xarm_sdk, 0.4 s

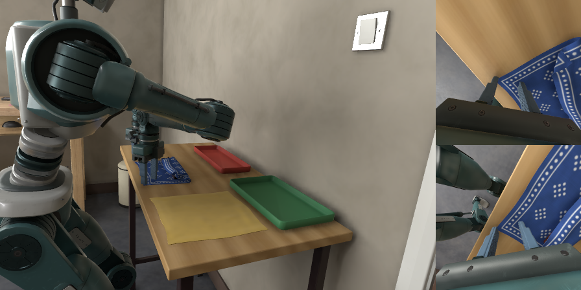R 240 97 18, 2 0 -100, 73 68 1, 43. L 249 317 18, 0 1 -100, 68 -73 0, 43. Base. Camera 54 -825 376, 41 88 -24, 91 -40 7
right.set_servo_cartesian([240.1, 97.5, 18.0, 179.4, 0.7, 132.7])
right.set_gripper_position(332)
left.set_servo_cartesian([248.7, 317.1, 18.3, -179.7, -0.3, 42.7])
left.set_gripper_position(331)
base.move(0.0, 0.0, 0.0)

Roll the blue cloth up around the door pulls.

right.set_servo_cartesian([238.2, 96.7, 15.2, 179.6, 0.6, 132.6])
left.set_servo_cartesian([247.0, 317.3, 16.6, -179.4, 0.0, 42.5])
base.move(0.1, -0.1, 0.0)
